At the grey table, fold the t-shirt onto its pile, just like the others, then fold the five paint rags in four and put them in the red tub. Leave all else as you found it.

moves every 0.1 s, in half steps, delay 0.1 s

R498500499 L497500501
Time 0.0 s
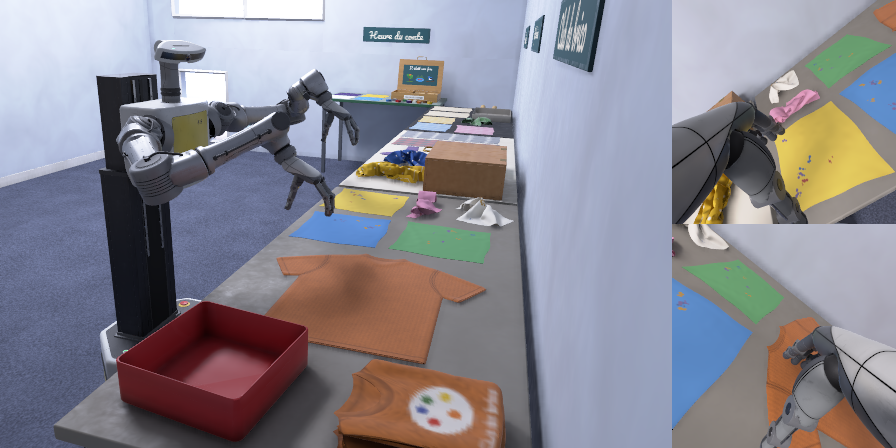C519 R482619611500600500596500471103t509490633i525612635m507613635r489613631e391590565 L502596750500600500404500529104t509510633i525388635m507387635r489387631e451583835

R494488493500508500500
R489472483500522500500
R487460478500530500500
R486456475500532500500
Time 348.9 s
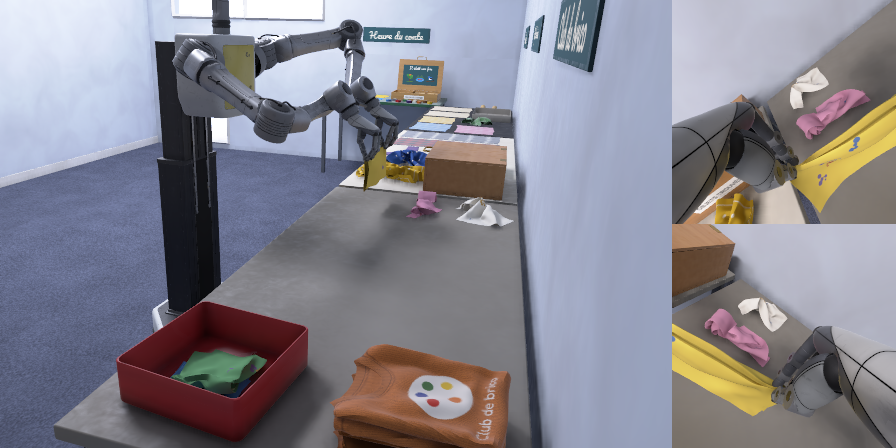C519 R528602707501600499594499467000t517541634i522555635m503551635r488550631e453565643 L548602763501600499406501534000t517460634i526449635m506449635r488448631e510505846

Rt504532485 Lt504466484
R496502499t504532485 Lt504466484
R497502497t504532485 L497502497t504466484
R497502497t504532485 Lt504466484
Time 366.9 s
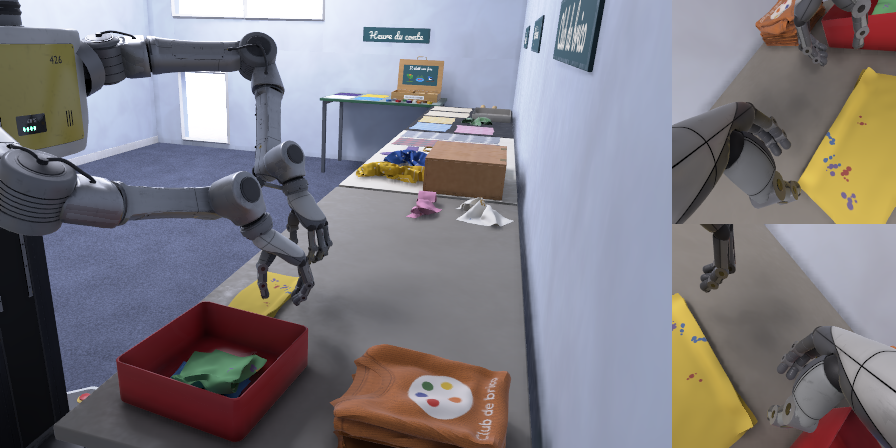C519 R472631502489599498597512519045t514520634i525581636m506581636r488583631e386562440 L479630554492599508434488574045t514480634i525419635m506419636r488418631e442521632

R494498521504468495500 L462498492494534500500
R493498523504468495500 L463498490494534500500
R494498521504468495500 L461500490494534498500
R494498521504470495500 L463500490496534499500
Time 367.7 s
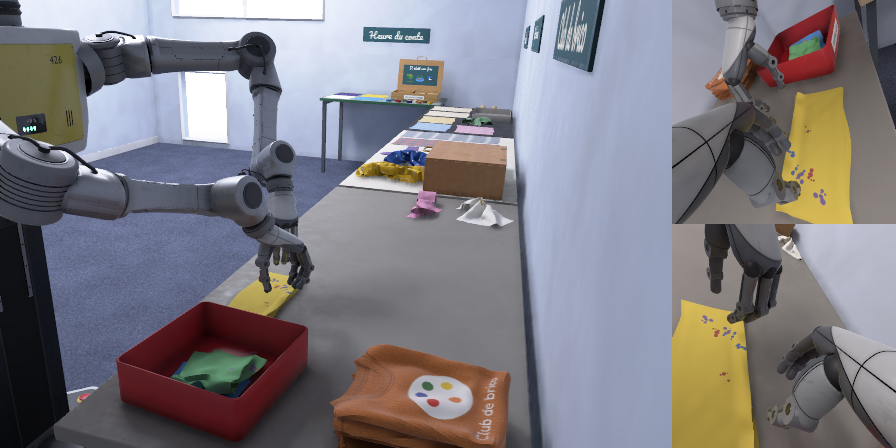C519 R471629512496600498578504563045t514520634i525581636m506581636r488583631e389557440 L464629550499600503479497598045t514480634i525419635m506419636r488418631e441520635

R494496521504468495500 L463498490496534499500
R493498523504470495500e518474513 L464500488496534499500
R493504529503470497500 L469504480496532499500
R497510535503472499500 L472510472497530501500
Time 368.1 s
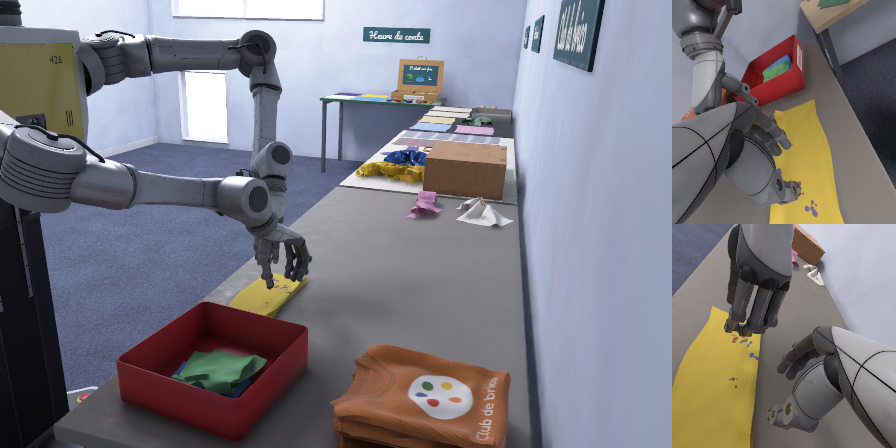C519 R471629516500600500563500577045t514520634i525581636m506581636r488583631e391554442 L457629548500600500501500600045t514480634i525419635m506419636r488418631e442519633

R498516540500472500500 L473516469499528502500
R498514540500472500500 L474516467499526502500
R498514540500472500500 L474514467500528500500
R497512537500476500500 L475512469498526499500
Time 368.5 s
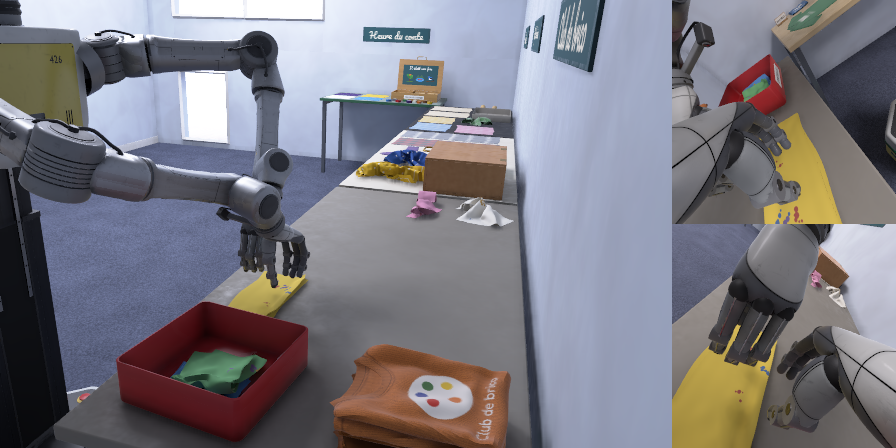C519 R471632525500600501543499590045t514520634i525581636m506581636r488583631e396554452 L452632541499600499525501597045t514480634i525418635m506419636r488418631e445520621

R495508524500484500500 L482508480500516500500
hold
R498500499 L496500499500500500500
hold
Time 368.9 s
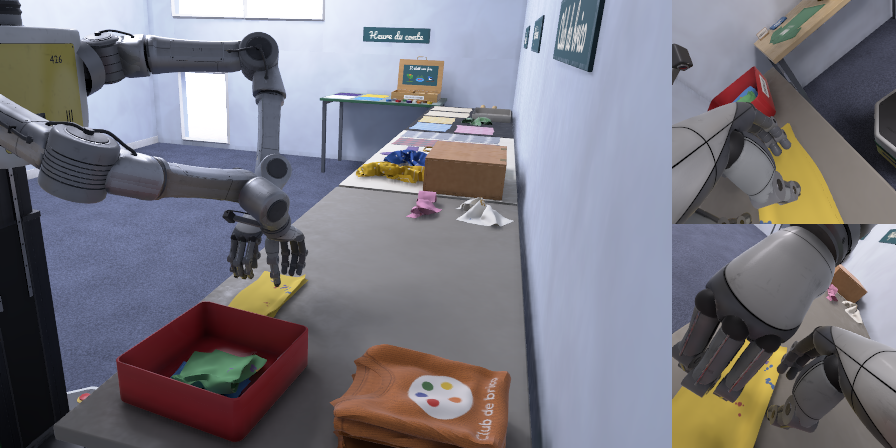C519 R471634530500600501534499594045t514520634i525581636m506581636r488583631e398555455 L449633537500600499534501594045t514480634i525418635m506419636r488418631e446520617

R496502499t500499500i500501500m500501500 L498504499t500501500i500499500m500499500
R493518502r501501500 L498520499r500499500
R490536503 L497536501t500501500
R490544505 L497544501t500501500
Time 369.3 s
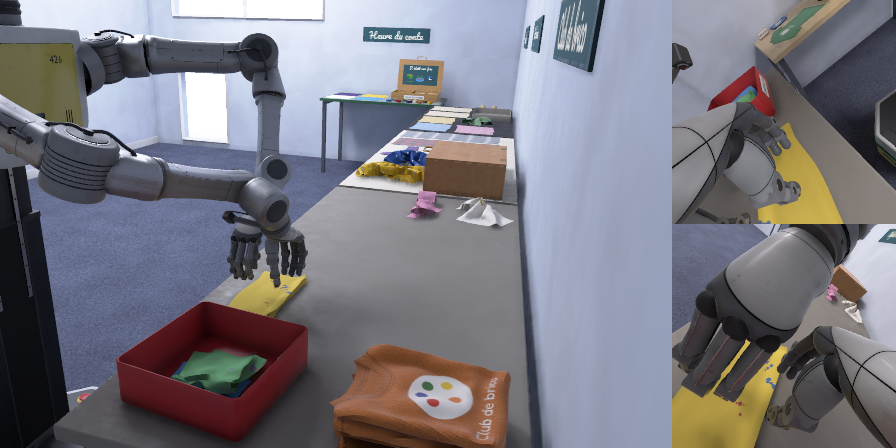C519 R470636530500600501534499594046t513519634i525582636m507582636r489583631e397558456 L449636537499600499534501594046t514480634i525418635m506418636r488417631e446524617

R490542505 L497544501
R491532501 L496534500
R494522498 L496522499
R496518499 L498516499
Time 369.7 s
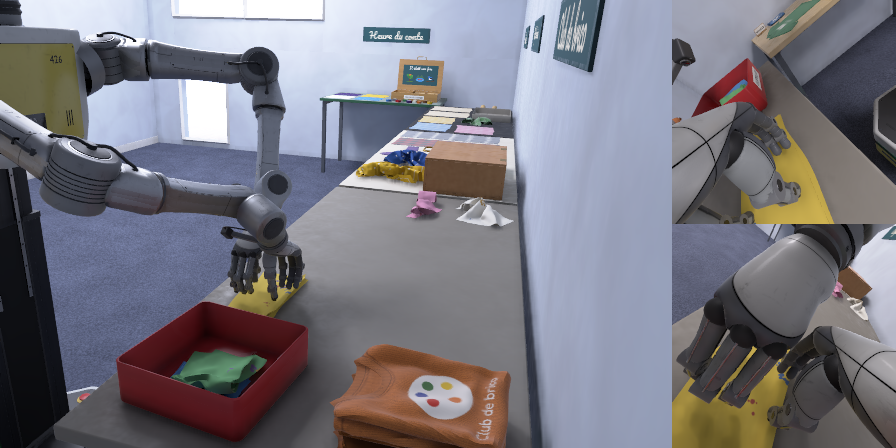C519 R469643531500600501534499594046t513519634i525582636m507582636r489583631e396561458 L449643538499600499534501594047t513481634i525418635m506418636r488417631e446529617

R496516500e503504510 L498516499
R497516501e504504512 L498518499
R498516499e500506511 L498518499
hold
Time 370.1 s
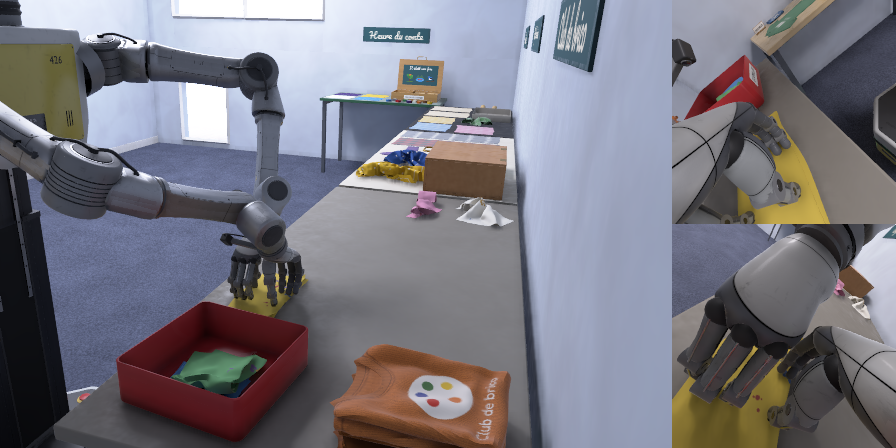C519 R469647531500600501534499594046t513519634i525582636m507582635r489583631e396563460 L449647537499600499534502594047t513481634i525418635m506418635r488417631e446533616

Rm500501500 L497508501m500499500
Ri500501499m500501500
hold
hold
Rm500501501 Lm501499500
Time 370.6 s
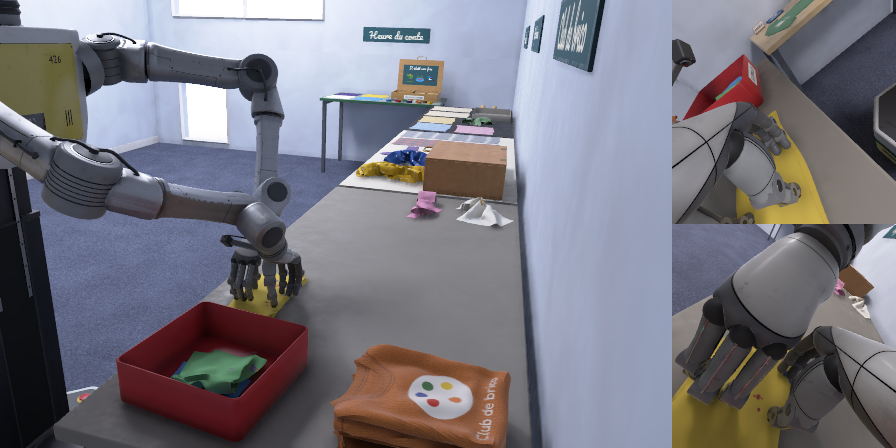C519 R469647531500600501534499594047t513519634i525583635m506582635r489583631e396563460 L449647538500600499534501594047t513481634i525418635m506418635r488417631e446533616

Rt500501500i500499500m500499500r500498500 Lt500498500i500501500m500501500r500502500
R496508499t501505500i500496500m500496500r500495500 L498508499t501495500i500504500m500504500r500505500
hold
Ri500496500m500496500r500495500 Li500504500m500505500r500505500
R498508499t501504500i500496500m500496500r500495500 Lt501496500i500504500m500504500r500505500
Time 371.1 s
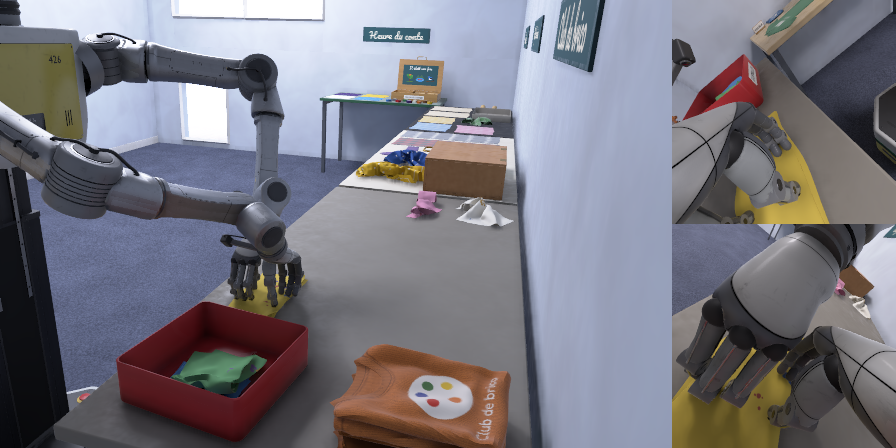C519 R469647531500600500534500594041t514521634i525579635m506578635r489578631e396563460 L449647537500600499534501594041t514479634i525421635m506422635r488422631e446533616

Rt501504500r499495500 Lt501496500i500504500m500505500r500505500
Rt501504500i500497501m500496501r499495500 Lt501496500i500504500m500505500r500505500
Rt501505500i500497501m500496501r500495500 Lt501495500i500504500m500505500r500505500
Ri500496500m500496500r500495500 Li500504500m500505500r500505500
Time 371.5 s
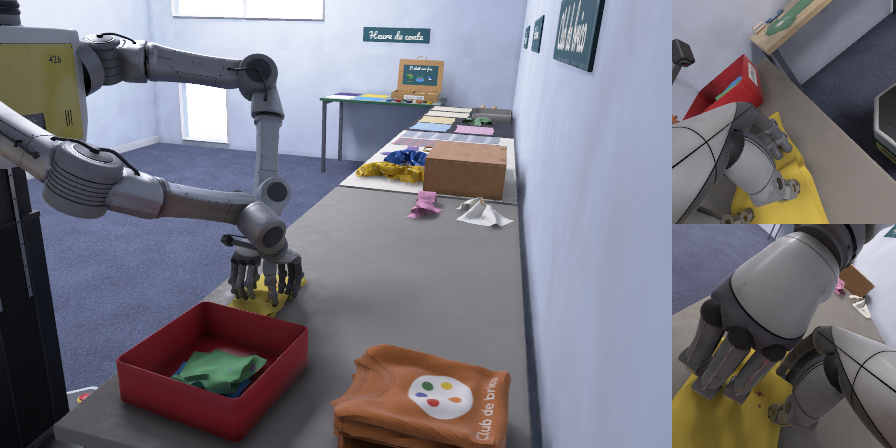C519 R469647531500600500534500594035t514523634i525575636m506574635r488572631e396563461 L449647537500600499534501594034t514477634i525425635m506427635r488428631e446533616

Rt501505500i500494500m500495500r500495500 Lt501495500i500504500m500505500r500505500
Rt501505500i500494500m500496500r500495500 Lt501495500i500504500m500505500r500505500
Rt501505500i500494500m500496500r500495500 Lt501495500i500504500m500505500r500505500
Rt501505500i500494499m500496500r500495500 Lt501494500i500504500m500505500r500505500
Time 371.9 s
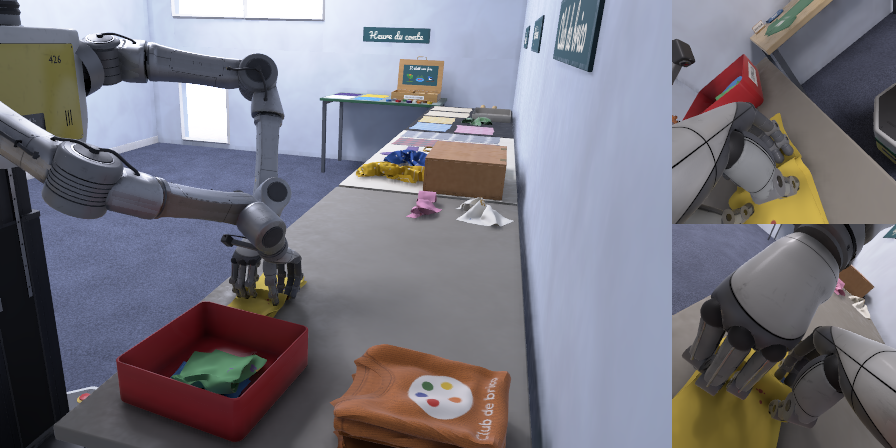C519 R469647531500600501534499594024t515528634i525568636m506568635r489565631e396563461 L449647537500600499534501594024t515473634i525431635m506433635r488435631e446533616

Rt501505500i500494500m500496501r500495500 Lt501494500i500504500m500505500r500505500
Rt501506500i500495500m500496500r500495500 Lt501494500i500504500m500505500r500505500
Rt501506500i500495500m500495500r500495500 Lt501494500i500503501m500505500r500505500
Rt501506500i500494500m500495500r500495500 Lt501494500i500503501m500505500r500505500
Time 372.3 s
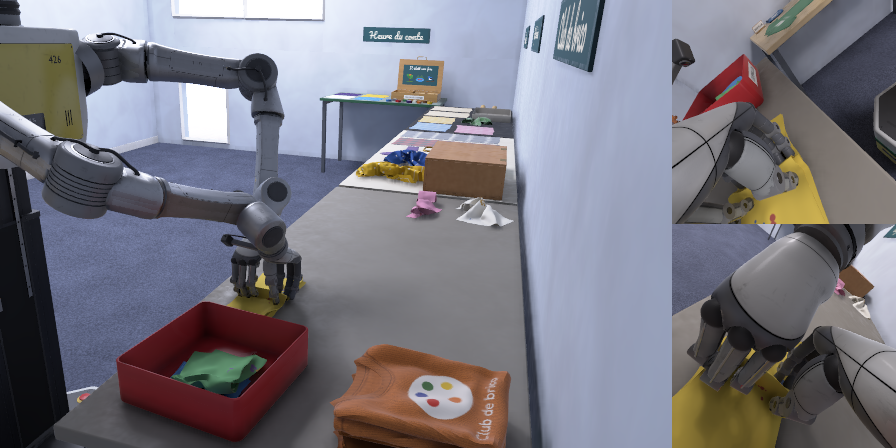C519 R469647531500600501534499594015t515531635i525562636m506563635r488558631e396563460 L449647537500600499534501594014t515468635i525436635m506439636r488442631e446533616

Rt501507500i500494500m500495500r500495500 Lt501493500i500505500m500506500r500505500
Rt501507500i500493500m500495500r500495500 Lt501497499i500506499m500506499r500506500
Rt501503499i500492498m500495500r500496500 Li500507500m500502499
Rm500494500 Li500505500
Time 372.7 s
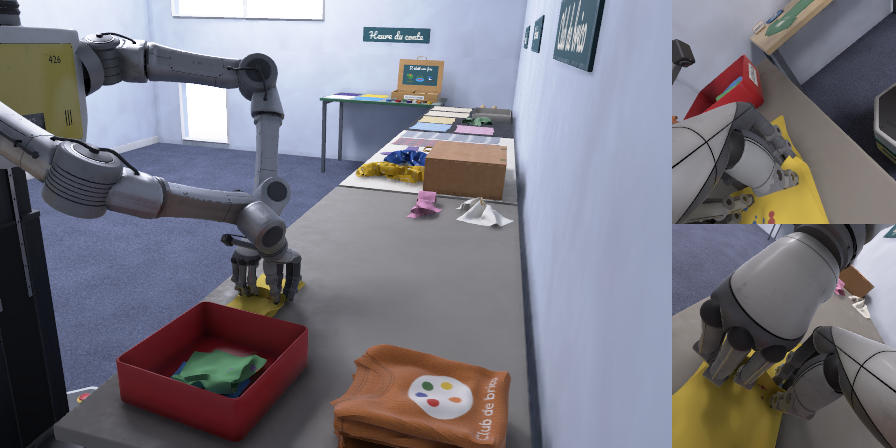C519 R469647531500600501534499594006t516534635i526556636m507558636r488552632e396563460 L449647537500600499534501594009t515468635i525442636m507442636r488447632e446533616

Rm500494499 Li500506499
Rt501509498i498497499m500498499 Lt501490498i499505498m500503499
Rt503522493i497491496m499496497 Lt502479494i497510496m499506498
Rt504533488i495484493m499493496 Lt504468488i496515493m499509496
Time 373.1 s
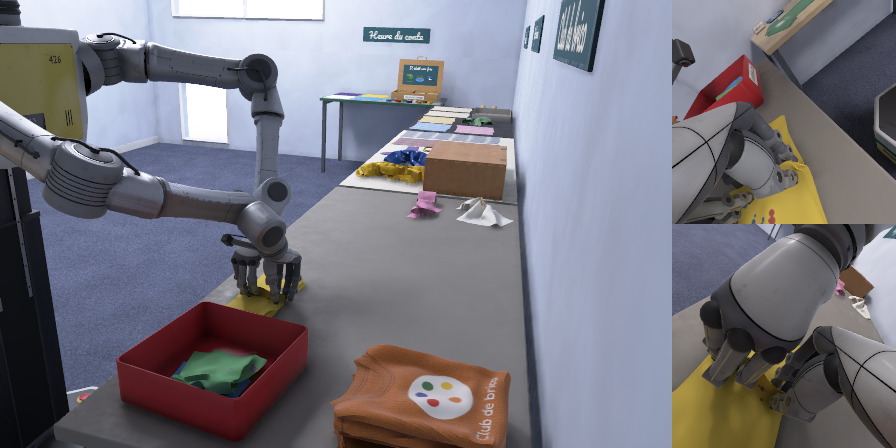C519 R469647531500600501534499594005t516534635i525555636m507555635r489551632e396563461 L449647537500600499534501594004t516466634i525447635m507443635r488447632e446533616

Rt504535485i495482491m499491495 Lt504466486i496517492m499509496
Rt504533486 Lt504467486
Rt504533486 Lt504467486i495518492m500509496
Rt504532486m500490495 L496508500t504467486
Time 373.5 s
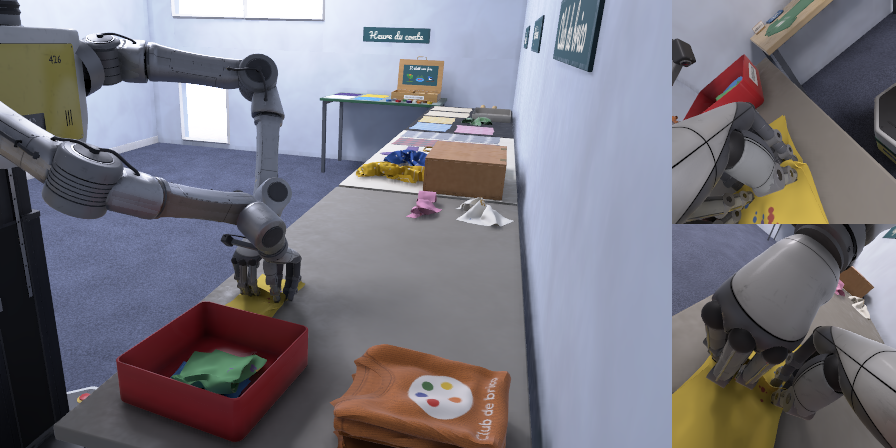C519 R469647531500600501534499594000t517538634i525554635m506556635r489551632e396563460 L449647537500600498534501594001t516463634i525447635m506445635r488447632e446533616

R496510499t504532486i495481492 Lt504466485i494518491
Rt504532486m499489495 Lt504465485m499510496
R496510499t504533486i495480491 L496508500t504465485
Rt504534485m499489495 L494510500t504465485i493518491
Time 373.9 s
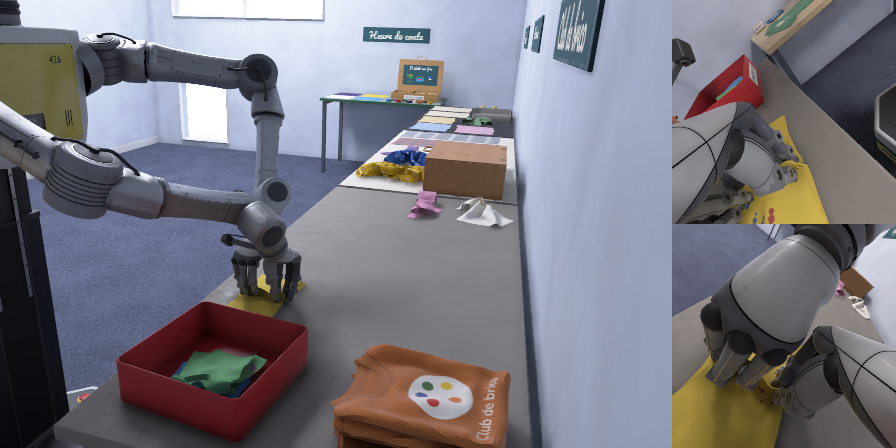C519 R469647531500600501534499594000t516538634i524553635m506555635r489551632e396563461 L449647537500600498534501594000t516463634i527448635m506446635r488448632e446533616

R498510499t504534485 Lt504465485m500510495
Rt504534485 Lt504465485
Rt504534485i495481491m499489495 L496508500t504465485
Rt504534485 Lt504465485
R498510499t504534485 L494510498t504465485
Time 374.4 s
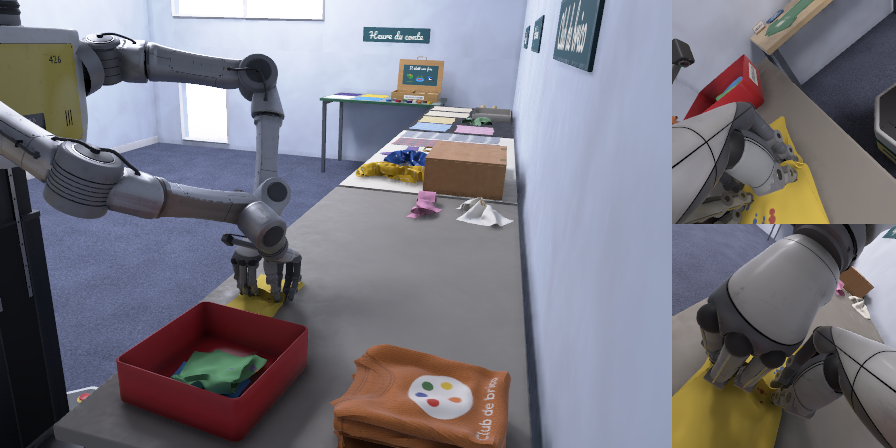C519 R469647532500600501534499594000t516538634i525552635m507555636r489551632e396563461 L449647537500600499534501594000t516463634i526447635m506446635r488448632e446533615

Rt504535485m499489494 Lt504465485
Rt504535485 Lt504465485
Rt504535484m498488494 Lt504465485
Rt504535484 Lt504465485
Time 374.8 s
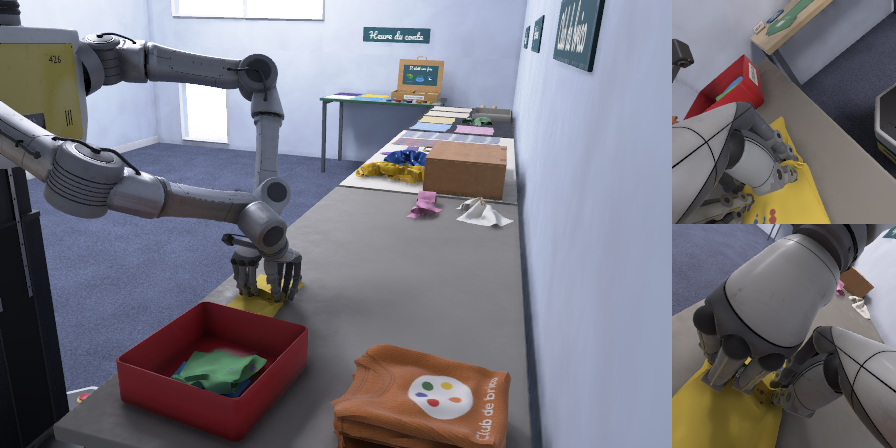C519 R469647532500600501534499594000t516538635i526552635m509555636r489551632e397563461 L449647536500600499534501594000t516463634i526447635m506446635r488448632e446533615

Rt504535484 Lt504465485
Rt504535484 Lt504465485
Rt504535484 Lt504465485
Rt504535484 Lt504465485
Rt504535484 Lt504465485
Rt504535484 Lt504465485
Rt504535484 Lt504465485
Rt504535484 L496508500t504465485
R497500497t504535484 L496500500t504465485
R496492499t504535484 L496490500t504465485
R496484499t504535484 L496482500t504465485
R496478499t504535484 L496478500t504465485
R497476497t504535484 L496476500t504465485
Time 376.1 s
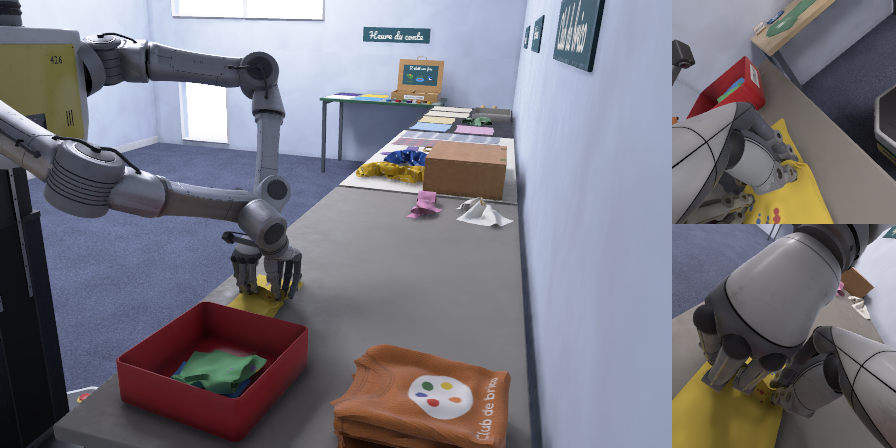C519 R469645532500600501534499594000t517539635i526552635m509555636r489551632e397561459 L449645537500600499534501594000t516462635i526447636m506446635r488448632e446530616

R496474499t504535484 L496476500t504465484
R496468499t504535484 L496470499t504465484
R498460499t504535484 L498460499t504465484
R499454497t504535484e507468488 L498456499t504465484
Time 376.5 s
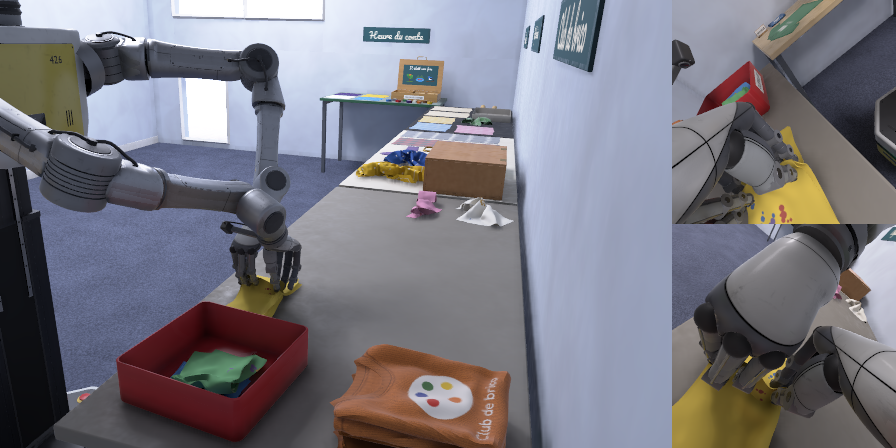C519 R469638532500600501534499594000t517539635i526552635m509555636r489551632e397558456 L449638537500600499534501594000t516462635i526446636m506446636r488448632e446524617

R496454499t504535484e505468487 L496454499t504465484
R496454499t504535484e504470489 L496454499t504465484
R496454499t504535484e505472491 L498456499t504465484
R499454497t504535484e504470491 L498456499t504465484
